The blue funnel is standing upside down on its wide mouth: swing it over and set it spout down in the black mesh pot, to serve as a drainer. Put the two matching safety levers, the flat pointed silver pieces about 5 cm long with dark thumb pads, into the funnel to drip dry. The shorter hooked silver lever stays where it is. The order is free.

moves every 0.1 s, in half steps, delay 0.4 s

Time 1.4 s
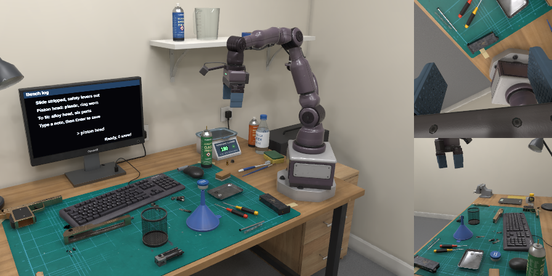C519 R519577555495600503482496598094e576528605

hold
R498510491504506507500
R493526480507516518495
R488546465511528528500
R485562452513534536500
R484572442514538541500
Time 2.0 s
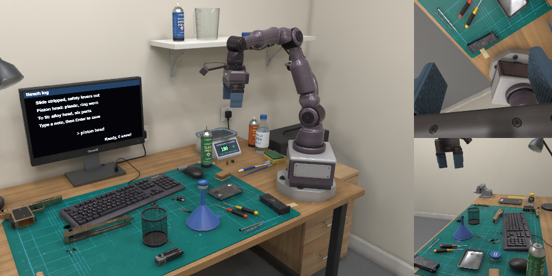C519 R519577555495600503482496598094e576528605

R483576441514538541495
R484578442515538539500
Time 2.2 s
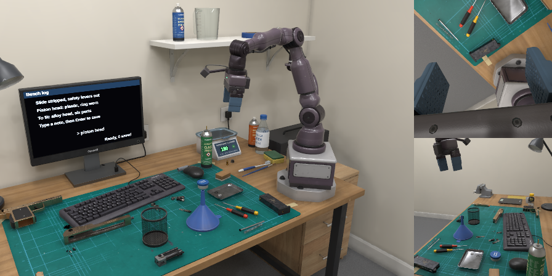C519 R518581552487599508491491599089e577527603

R484578442514538538500
R486576441513538539500
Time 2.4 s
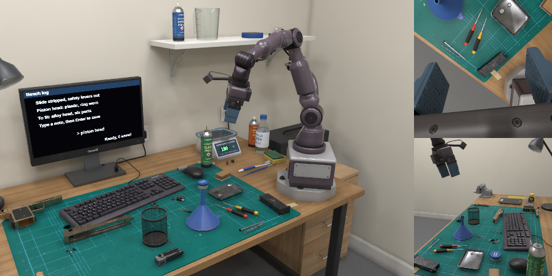C519 R516588546474595516506485599089e575528599

R487576442514538541496
R487578445515536539500
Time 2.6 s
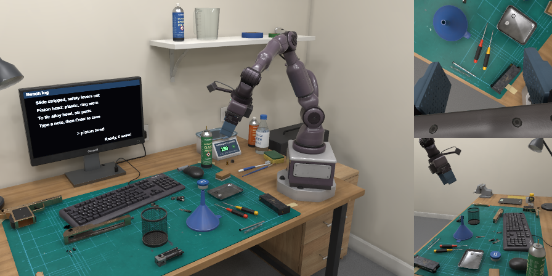C519 R515597540463589526522482596084e568530593

R487578448515536539500
R487578451514538541500
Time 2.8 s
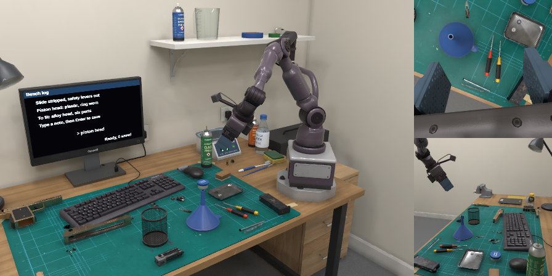C519 R513605533456582536539481590084e561536584

R485578455514538541500
R487568469512532535500
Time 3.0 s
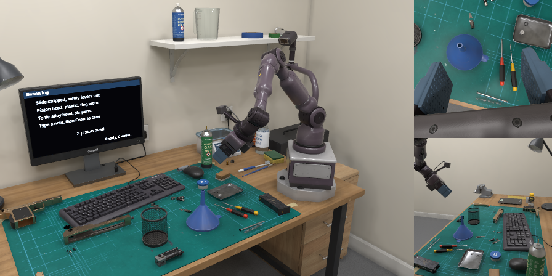C519 R511614527450572548554483582080e555543572

R488550486508524525500
R489530496505514515500
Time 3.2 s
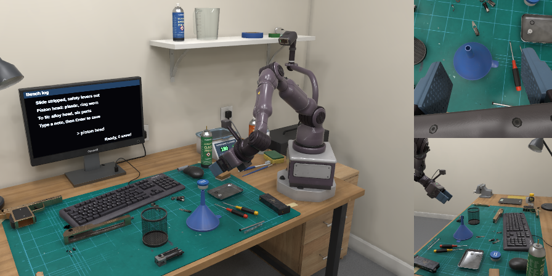C519 R510622522447561559567487573080e552553560

hold
hold
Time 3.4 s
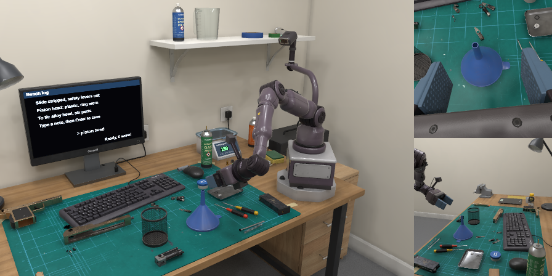C519 R508631517448549570578494562080e552566548

R500500500500500500500
hold
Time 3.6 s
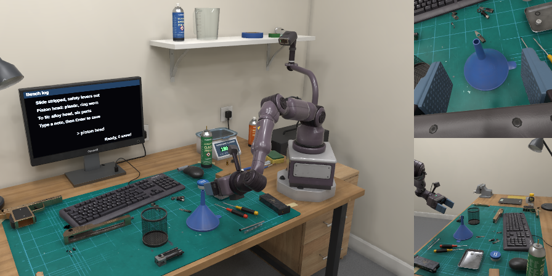C519 R507635516450543575583499556080e552576542

R498504501501500502493
R492514507507500505500
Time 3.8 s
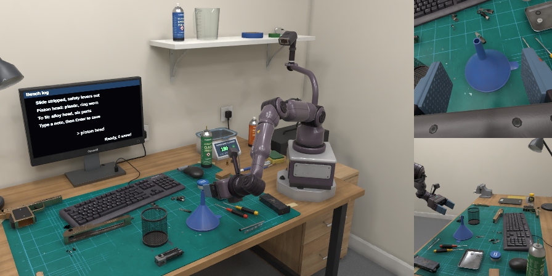C519 R507636516450542576584500555080e553579541

R485528513515500508493e495540491
R480538517522500513500e495558488
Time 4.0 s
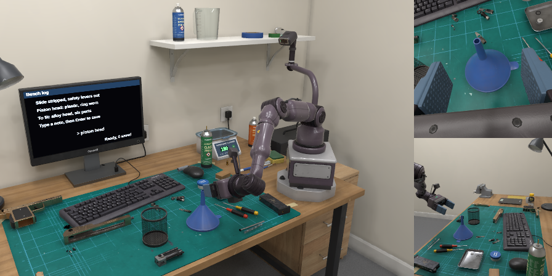C519 R507636516450542576584500555080e553579541

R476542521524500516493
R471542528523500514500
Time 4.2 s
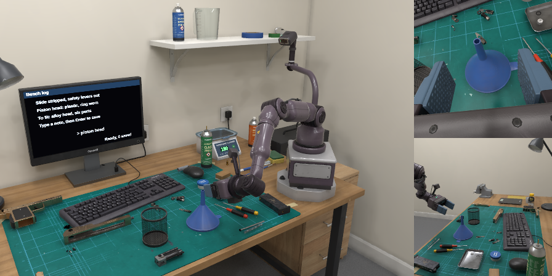C519 R506636516450541576584501555073e553579541

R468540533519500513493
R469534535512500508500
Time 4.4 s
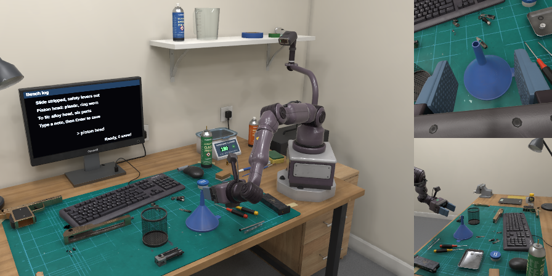C519 R504640518449533579584500555066e552583540

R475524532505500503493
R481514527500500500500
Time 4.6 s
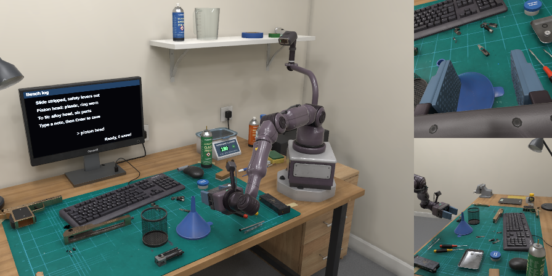C519 R501645521447523582584500555059e552591539

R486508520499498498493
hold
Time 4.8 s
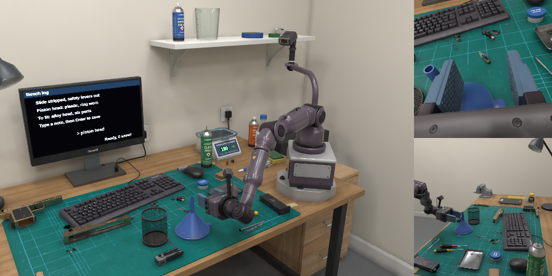C519 R498649524446515583584500554052e552597539

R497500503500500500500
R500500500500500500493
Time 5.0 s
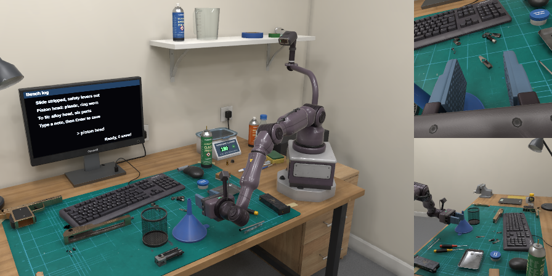C519 R495651528446513583584500554045e550599540

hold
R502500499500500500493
